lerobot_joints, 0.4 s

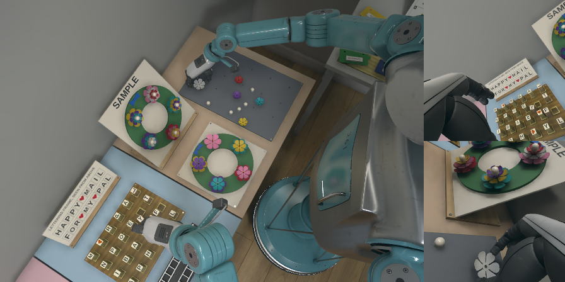R joints 41 36 -44 64 65 -45 -25, 564 -286 30, 0 0 -100, 85 53 0, 25, tips 15 19 125, 15 74 126, 7 43 71. L joints 64 57 -51 124 52 -89 55, 473 250 303, 0 0 -100, -100 0 0, 96, tips 15 12 123, 21 -106 124, 4 -106 125. Torso joints 391. Base. Camera 344 286 1092, 11 -33 -94, -97 -25 -2
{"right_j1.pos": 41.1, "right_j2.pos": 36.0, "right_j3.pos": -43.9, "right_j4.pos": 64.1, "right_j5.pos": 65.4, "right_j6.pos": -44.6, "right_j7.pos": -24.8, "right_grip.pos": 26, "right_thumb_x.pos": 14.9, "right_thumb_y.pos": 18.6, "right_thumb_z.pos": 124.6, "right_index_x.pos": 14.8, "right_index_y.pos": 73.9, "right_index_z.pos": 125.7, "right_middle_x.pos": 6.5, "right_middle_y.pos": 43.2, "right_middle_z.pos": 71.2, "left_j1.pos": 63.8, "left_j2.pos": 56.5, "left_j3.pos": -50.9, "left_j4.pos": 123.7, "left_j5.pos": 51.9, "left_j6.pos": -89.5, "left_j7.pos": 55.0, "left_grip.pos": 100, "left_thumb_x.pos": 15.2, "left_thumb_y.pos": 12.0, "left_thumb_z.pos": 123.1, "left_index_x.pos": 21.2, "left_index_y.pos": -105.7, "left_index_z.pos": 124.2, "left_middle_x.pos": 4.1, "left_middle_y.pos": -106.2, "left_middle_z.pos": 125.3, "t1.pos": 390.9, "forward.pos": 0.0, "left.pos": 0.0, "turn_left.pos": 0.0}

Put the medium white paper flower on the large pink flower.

{"right_j1.pos": 33.2, "right_j2.pos": 41.9, "right_j3.pos": -43.4, "right_j4.pos": 90.7, "right_j5.pos": 46.3, "right_j6.pos": -50.8, "right_j7.pos": 5.3, "right_grip.pos": 10, "right_thumb_x.pos": 14.8, "right_thumb_y.pos": 21.2, "right_thumb_z.pos": 124.4, "right_index_x.pos": 14.9, "right_index_y.pos": 70.2, "right_index_z.pos": 124.6, "right_middle_x.pos": 6.5, "right_middle_y.pos": 43.2, "right_middle_z.pos": 70.8, "left_j1.pos": 63.8, "left_j2.pos": 56.6, "left_j3.pos": -50.9, "left_j4.pos": 123.7, "left_j5.pos": 51.9, "left_j6.pos": -89.4, "left_j7.pos": 55.0, "left_grip.pos": 100, "left_thumb_x.pos": 15.2, "left_thumb_y.pos": 12.0, "left_thumb_z.pos": 123.1, "left_index_x.pos": 21.2, "left_index_y.pos": -105.7, "left_index_z.pos": 124.2, "left_middle_x.pos": 4.1, "left_middle_y.pos": -106.2, "left_middle_z.pos": 125.3, "t1.pos": 390.9, "forward.pos": 0.0, "left.pos": 0.0, "turn_left.pos": 0.0}
